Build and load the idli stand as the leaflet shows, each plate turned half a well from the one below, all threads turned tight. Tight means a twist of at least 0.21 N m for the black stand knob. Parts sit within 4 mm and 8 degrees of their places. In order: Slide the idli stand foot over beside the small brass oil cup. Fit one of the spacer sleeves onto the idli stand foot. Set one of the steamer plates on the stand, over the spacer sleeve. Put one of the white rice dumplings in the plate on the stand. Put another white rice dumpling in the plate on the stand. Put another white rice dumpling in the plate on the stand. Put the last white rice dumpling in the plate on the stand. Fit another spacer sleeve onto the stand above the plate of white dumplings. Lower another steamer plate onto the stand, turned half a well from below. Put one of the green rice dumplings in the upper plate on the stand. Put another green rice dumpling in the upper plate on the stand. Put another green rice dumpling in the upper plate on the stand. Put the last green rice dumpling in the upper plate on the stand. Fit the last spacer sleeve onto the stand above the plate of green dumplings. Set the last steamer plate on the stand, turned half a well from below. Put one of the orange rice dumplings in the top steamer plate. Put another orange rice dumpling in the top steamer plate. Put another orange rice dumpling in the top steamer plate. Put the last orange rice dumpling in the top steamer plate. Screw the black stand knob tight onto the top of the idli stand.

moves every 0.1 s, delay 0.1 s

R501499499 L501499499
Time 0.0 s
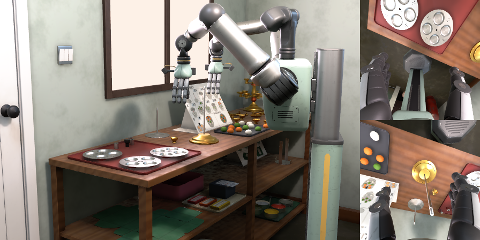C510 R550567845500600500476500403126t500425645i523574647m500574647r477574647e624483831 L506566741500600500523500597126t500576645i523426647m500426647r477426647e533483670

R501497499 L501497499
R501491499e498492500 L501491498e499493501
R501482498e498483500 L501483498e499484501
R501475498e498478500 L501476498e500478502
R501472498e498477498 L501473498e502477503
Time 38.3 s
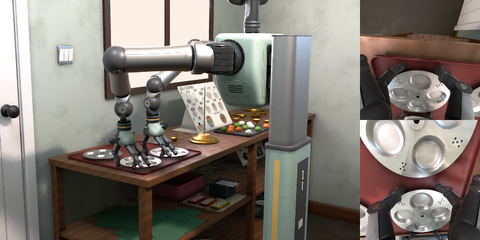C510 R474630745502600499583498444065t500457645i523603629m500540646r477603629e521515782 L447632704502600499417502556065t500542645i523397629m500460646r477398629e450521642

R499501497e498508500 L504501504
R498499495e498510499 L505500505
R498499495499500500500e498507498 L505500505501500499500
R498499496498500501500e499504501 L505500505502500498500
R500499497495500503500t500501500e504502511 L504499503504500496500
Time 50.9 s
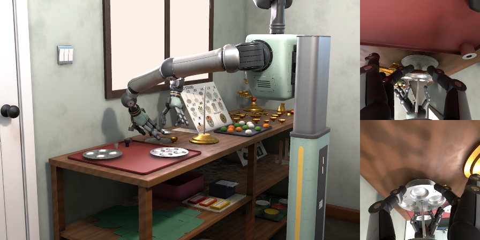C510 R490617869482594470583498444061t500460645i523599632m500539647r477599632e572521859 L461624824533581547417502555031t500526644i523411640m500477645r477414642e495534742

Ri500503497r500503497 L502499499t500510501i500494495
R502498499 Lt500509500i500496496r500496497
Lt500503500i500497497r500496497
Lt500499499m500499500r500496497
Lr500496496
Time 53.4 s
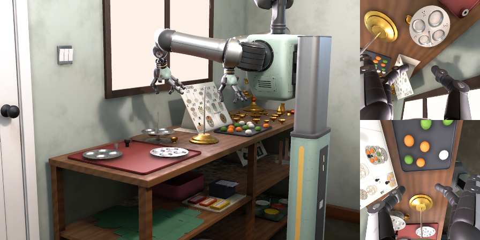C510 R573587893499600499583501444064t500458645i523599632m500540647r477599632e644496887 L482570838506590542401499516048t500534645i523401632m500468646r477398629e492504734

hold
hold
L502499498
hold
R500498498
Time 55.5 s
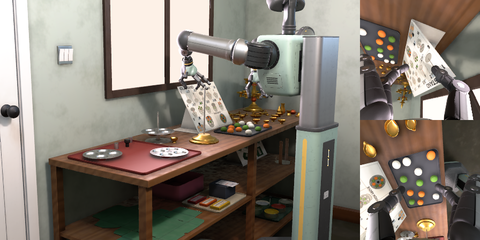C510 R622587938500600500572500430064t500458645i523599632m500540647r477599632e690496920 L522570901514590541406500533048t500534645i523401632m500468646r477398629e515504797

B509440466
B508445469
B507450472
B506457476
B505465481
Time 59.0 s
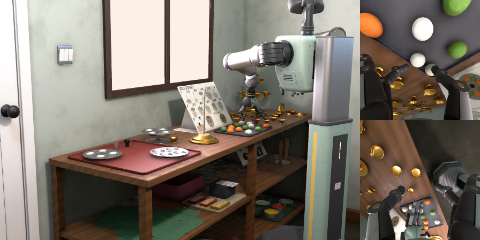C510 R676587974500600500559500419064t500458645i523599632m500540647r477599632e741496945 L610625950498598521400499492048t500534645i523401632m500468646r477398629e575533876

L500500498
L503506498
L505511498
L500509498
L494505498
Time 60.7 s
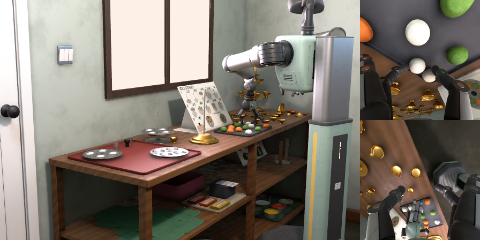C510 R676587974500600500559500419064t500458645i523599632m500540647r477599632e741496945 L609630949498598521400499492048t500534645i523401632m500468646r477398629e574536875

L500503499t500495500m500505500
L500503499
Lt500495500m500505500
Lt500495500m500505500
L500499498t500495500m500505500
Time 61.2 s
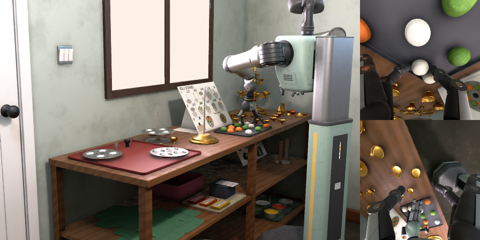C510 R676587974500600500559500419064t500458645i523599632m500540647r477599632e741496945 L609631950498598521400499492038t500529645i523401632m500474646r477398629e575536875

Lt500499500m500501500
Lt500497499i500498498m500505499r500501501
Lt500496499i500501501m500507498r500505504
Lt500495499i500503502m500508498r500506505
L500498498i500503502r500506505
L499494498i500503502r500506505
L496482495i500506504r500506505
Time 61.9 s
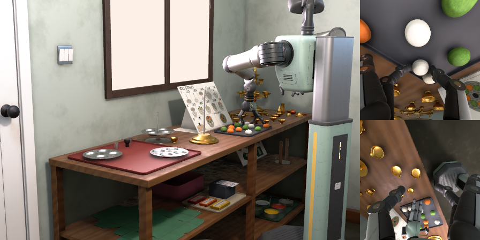C510 R676587974500600500559500419064t500458645i523599632m500540647r477599632e741496945 L609631949498598520400499492033t500527645i523404635m500476646r477403633e574536875

L491471490500501500500i500507504r500507505
L478470478500503500500
L465474467500505500500i500505503r500502501
L457478460500505499500r500502501
L455478458500505499500e454484461
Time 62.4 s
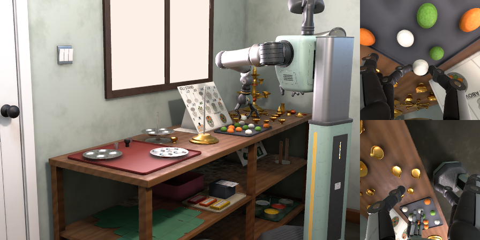C510 R676587974500600500559500419064t500458645i523599632m500540647r477599632e741496945 L600619941498598521400499496032t500526645i523412639m500477646r477411639e561530868

L457480458500506500500t500495499r500503501
L458480459500506500500
L457480459499506500500
L456480459499505500500
L456481459500505500500
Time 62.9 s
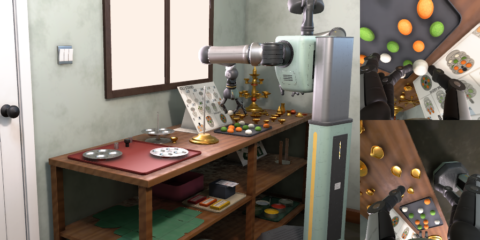C510 R676587974500600500559500419064t500458645i523599632m500540647r477599632e741496945 L576608919501598521400500507031t500526645i523414641m500477646r477414640e538522843

L457480459500506500500e480480450
L457480459500506500500e485475450
L457480459500505500500
L457481458499505500500
L456479460500506500500e496487452
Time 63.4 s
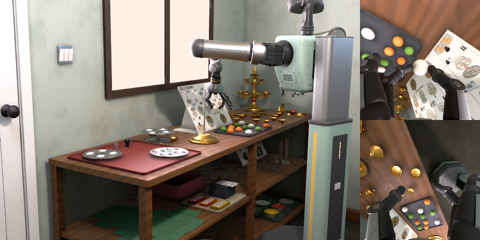C510 R676587974500600500559500419064t500458645i523599632m500540647r477599632e741496945 L553598897503598521401500517031t500526645i523414641m500477646r477414640e527514814

L455481460500506500500e499487454
L454482461500505500500e502492461
L452486464499505500500e503493468
L449489468500505500500e504492475
L446492472500506501500
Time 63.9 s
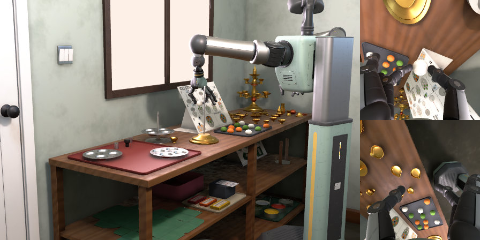C510 R676587974500600500559500419064t500458645i523599632m500540647r477599632e741496945 L528588876506598520404500527031t500525645i523414641m500477646r477414640e527509789

L445496475500506501500
L442499476500505501500
L442500477500505501500
L443500478500506501500
L442499478500506501500e498492526
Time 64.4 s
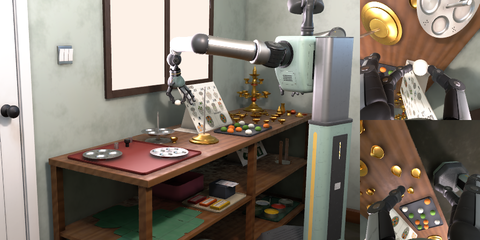C510 R676587974500600500559500419064t500458645i523599632m500540647r477599632e741496945 L497587863508598520407500537031t500525645i523414641m500477646r477414640e527508785

L444500478499505501500e498491537
L446501479500505501500e499493549
L451510474500505501500e501503553
L457518470500505502500e502518550
L477530467500506502500e499525519
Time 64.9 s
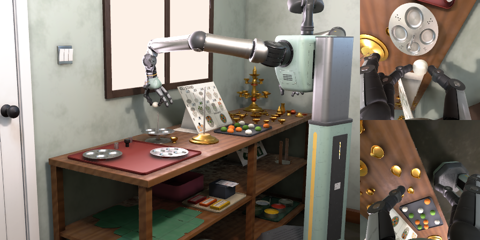C510 R676587974500600500559500419064t500458645i523599632m500540647r477599632e741496945 L468589850511598519411501546031t500525645i523414641m500477646r477414640e527506805

L498541466500506501500e496521482
L511548467500505501500e496521463
L515545474500504501500e498522467
L511537484
L506530494500501500500
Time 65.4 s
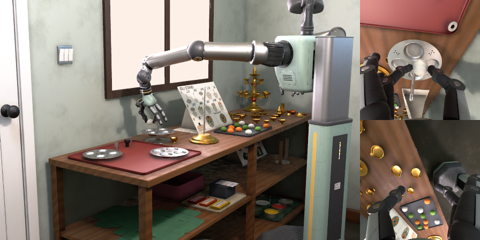C510 R676587974500600500559500419064t500458645i523599632m500540647r477599632e741496945 L465611834512598517417500555031t500525645i523414641m500477646r477414640e525517798

L502516500
L502505500
L502499499
hold
hold
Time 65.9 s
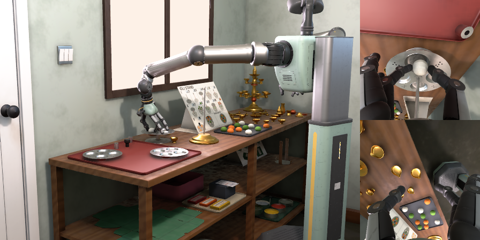C510 R676587974500600500559500419064t500458645i523599632m500540647r477599632e741496945 L466619833512598517417501556031t500525645i523414641m500477646r477414640e525522797

hold
hold
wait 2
L502498500
hold
L502499500
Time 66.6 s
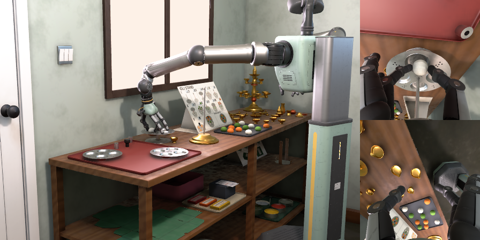C510 R676587974500600500559500419064t500458645i523599632m500540647r477599632e741496945 L466619832512598517417501556031t500525645i523414641m500477646r477414640e525522797

hold
hold
L504499498
L507500496
hold
hold
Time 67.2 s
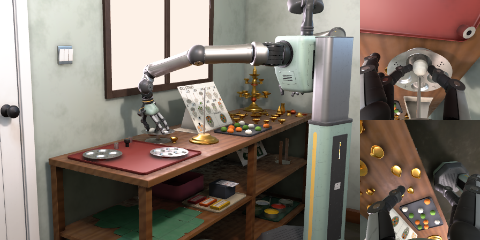C510 R676587974500600500559500419064t500458645i523599632m500540647r477599632e741496945 L468620832512598517417501556031t500525645i523414641m500477646r477414640e525521794

hold
hold
hold
hold
L502500499t500497499m500505499
Lt500499500m500502500
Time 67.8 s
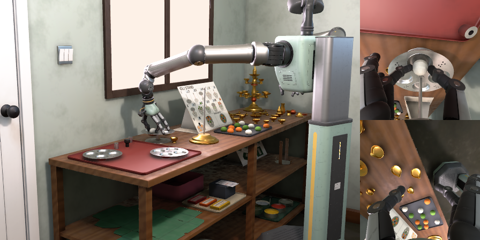C510 R676587974500600500559500419064t500458645i523599632m500540647r477599632e741496945 L468620832512598517417501556031t500525645i523414641m500477646r477414640e525521794

L501500500t500501500m500499500
hold
Lt500501500m500499500
Lt500501500m500499500
Lt500504500i500495497m500496500r500495497
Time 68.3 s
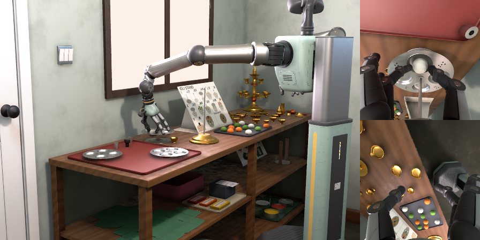C510 R676587974500600500559500419064t500458645i523599632m500540647r477599632e741496945 L468620832512598517417501556033t500526645i523414641m500476646r477414640e525522794

Lt500507500i500491494m500493500r500491495
L502497499i500489493m500493500r500488492
L502493500i500490493r500490493
L503483504i500493494r500493494
L506473512r500495496
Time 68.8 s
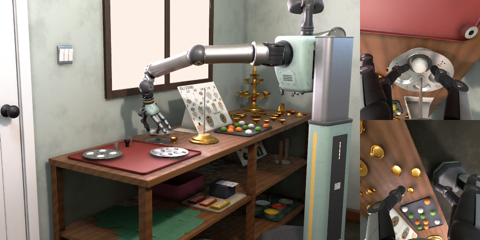C510 R676587974500600500559500419064t500458645i523599632m500540647r477599632e741496945 L468619832512598517417501556046t500532645i523402633m500469646r477403633e525521793

L512473529500498500500i500496497
L519480545500496500500i500498498
L526485552500496500500i500496496
L532487549500497500500
L541489542500497500500
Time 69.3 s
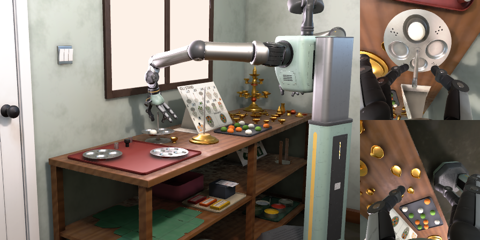C510 R676587974500600500559500419064t500458645i523599632m500540647r477599632e741496945 L475608849511598518415500552048t500533645i523399631m500468646r477398629e526516795

L549492533500496500500e501495494
L555495524500496500500
L558498519501496499500
L559501515500496499500
L559500517500497499500
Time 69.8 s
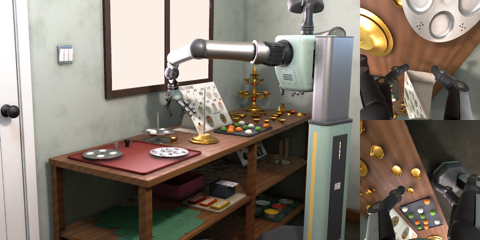C510 R676587974500600500559500419064t500458645i523599632m500540647r477599632e741495945 L504605868509598519411500545048t500533645i523398629m500468646r477398629e526515789

L558501521500497500500
L555502525500496500500e498499517
L552504531500496499500e498498529
L548505535500497499500e499500539
L545507540500497499500e501502547
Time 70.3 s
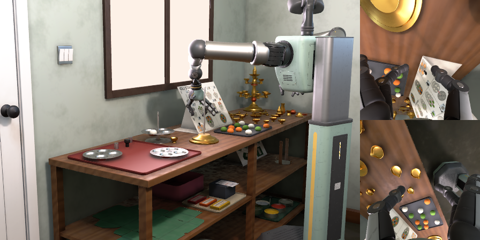C510 R676587974500600500559500419064t500458645i523599632m500540647r477599632e741496945 L531606880508598519408499540048t500533645i523397629m500468646r477398629e526515795

L541508543500496500500
L541509544500496500500
L541508545501497500500
L540508543501497500500
L540508544500496500500e520506555
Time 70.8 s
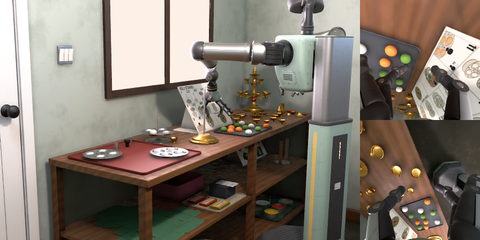C510 R676587974500600500559500419064t500458645i523599632m500540647r477599632e741495945 L554611903507598519406500534048t500533645i523397629m500468646r477398629e529518822

L540507543500496500500e523505554
L541508544501496500500e527507553
L540508543501496500500
L540508544500497500500
L539508543500497500500
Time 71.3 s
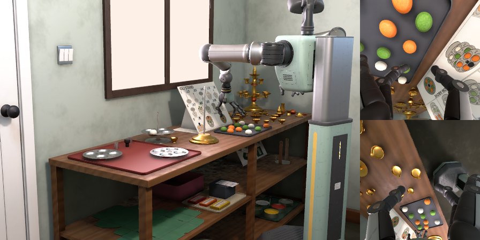C510 R676587974500600500559500419064t500458645i523599632m500540647r477599632e741496945 L576616928505598520404500526048t500533645i523397629m500468646r477398629e542521850

L540508543501496500500
L539508542501496500500
L537509540501497500500
L527512529501498500500
L517514518
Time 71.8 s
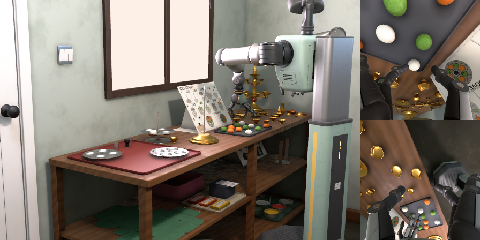C510 R676587974500600500559500419064t500458645i523599632m500540647r477599632e741496945 L596621951504598520402500520048t500533645i523397629m500468646r477398629e567527872

L505509507501499500500
hold
hold
L500499498
hold
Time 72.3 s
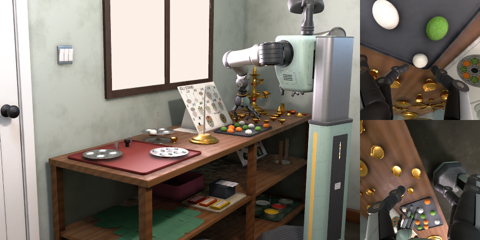C510 R676587974500600500559500419064t500458645i523599632m500540647r477599632e741496945 L601625957504598521402500519048t500533645i523397629m500468646r477398629e574530876

hold
hold
hold
L498499497
hold
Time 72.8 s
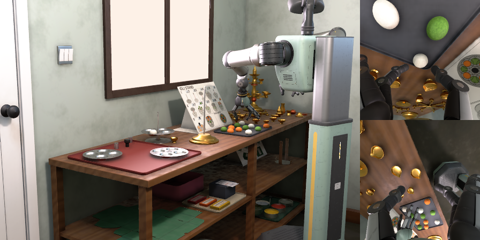C510 R676587974500600500559500419064t500458645i523599632m500540647r477599632e741496945 L601625957504598521402500519048t500533645i523397629m500468646r477398629e574530876

hold
hold
L500509498t500497500m500503500
L500517498t500495500m500505500
L500515498t500495500
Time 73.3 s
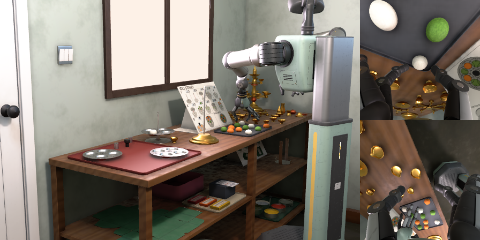C510 R676587974500600500559500419064t500458645i523599632m500540647r477599632e741496945 L601628956504598521402500519046t500532645i523397629m500469646r477398629e574531876

L500508499t500495500m500505500
L500503499t500495500m500505500
Lt500495500m500505500
Lt500499500m500502500
Lt500497499i500503503m500505499r500503502
Li500505504m500506498r500505504
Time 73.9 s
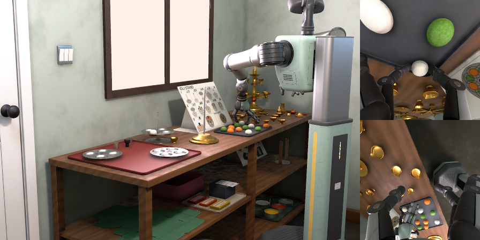C510 R676587974500600500559500419064t500458645i523599632m500540647r477599632e741496945 L601632956504598521402500519035t500527645i523398629m500474647r477398629e576534876

Lt500495499i500506505m500507498r500506505
L500498498i500506505r500506505
L499494497i500506504r500506505
L496482494500499500500i500507505r500506504
L491472488500496500500i500507504m500507499e483481494
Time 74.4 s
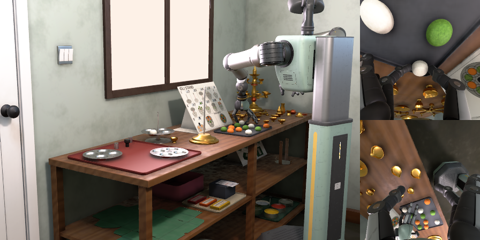C510 R676587974500600500559500419064t500458645i523599632m500540647r477599632e741496945 L600630956504598521402500519033t500526645i523406636m500475646r477406636e575534876

L479472475500490500500i500505503
L467477461500484500500i500504503r500504502
L461481454500481500500
L460484453500480500500
L460485453499479499500
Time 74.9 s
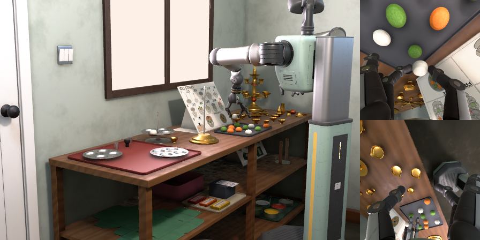C510 R676587974500600500559500419064t500458645i523599632m500540647r477599632e741496945 L585617939498598522400499494032t500526645i523412640m500476647r477412640e555526864

L461485454499480499500e467492462
L461485454499480500500e471486462
Re498500501 L460485454499480500500e475480462
L460485454499480500500t500494498m500506498r500501501e479479462
L459484453500480500500e481477459
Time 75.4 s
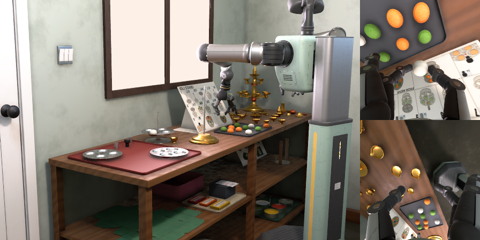C510 R676587974500600500559500419064t500458645i523599632m500540647r477599632e741496945 L563610914491598519410500457032t500526645i523413641m500477647r477413640e537520842

L459485453500480500500e484479458
L460484454500480500500e487479457
L460486453499480500500e489485455
L459485454499480500500e493483457
L457489456499480500500e495489458
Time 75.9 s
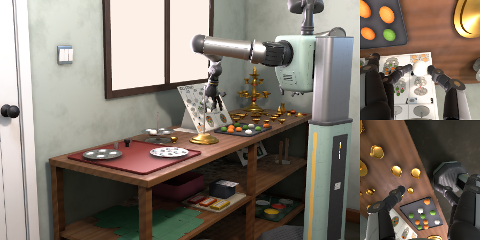C510 R676587974500600500559500419064t500458645i523599632m500540647r477599632e741496945 L541602889484598515432500426031t500525644i523413641m500477646r477414641e528509817

L454493459500480500500e496499459
L450500463500480500500e498505467
L447505468500480500500
L446511473499480500500
L445515476499480500500t500496499m500507498
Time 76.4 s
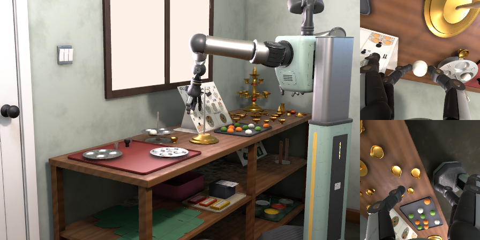C510 R676587974500600500559500419064t500458645i523599632m500540647r477599632e741496945 L515601869481598508465501406030t500525644i523413641m500477646r477414641e526508796

L445516478500480501500
L446517478500480501500
L449518479500481501500
L455521481501483501500
L472523488501489501500
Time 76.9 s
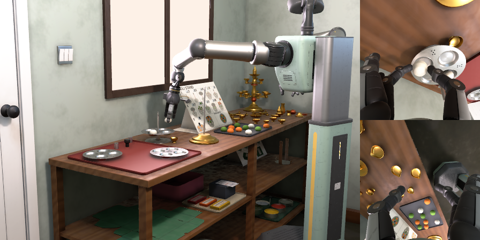C510 R676587974500600500559500419064t500458645i523599632m500540647r477599632e741496945 L485611858479598500501500400030t500525644i523413641m500477646r477414641e526514794

L489523495
L499514499
hold
L502498500500500500500
L501499500
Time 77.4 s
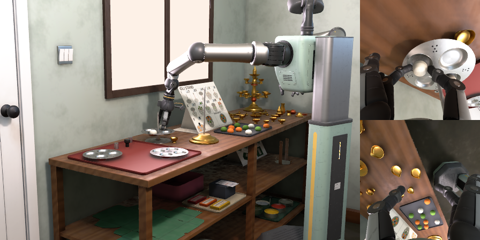C510 R676587974500600500559500419064t500458645i523599632m500540647r477599632e741496945 L480619855479598499507500400030t500525644i523413641m500477646r477414641e525518796

hold
hold
hold
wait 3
L502498500
hold
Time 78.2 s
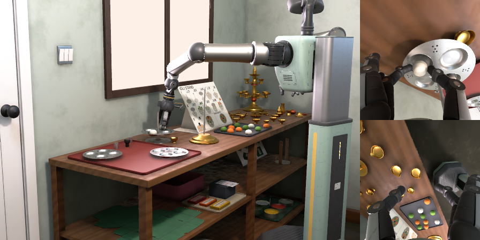C510 R676587974500600500559500419064t500458645i523599632m500540647r477599632e741496945 L480619856479598499507500400030t500525644i523413641m500477646r477414641e525519796

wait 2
L502499499t500498500m500503499
L503499499t500501500m500501500
Lm500499500
hold
Lt500501500m500499500
